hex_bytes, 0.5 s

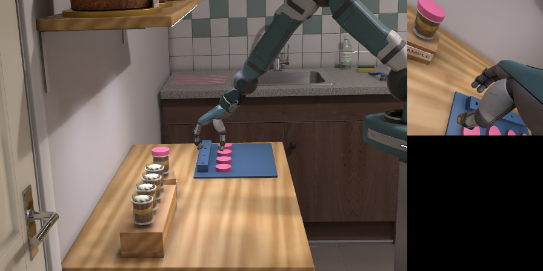R 4 531 1824, -1 100 0, -92 -1 38, 57, tips 15 11 124, 21 83 125, 4 82 125. Base. Camera 643, -1 26 96, 100 3 0

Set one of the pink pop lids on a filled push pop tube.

48878AB028117FB97B681800800800800800800800800800800800800
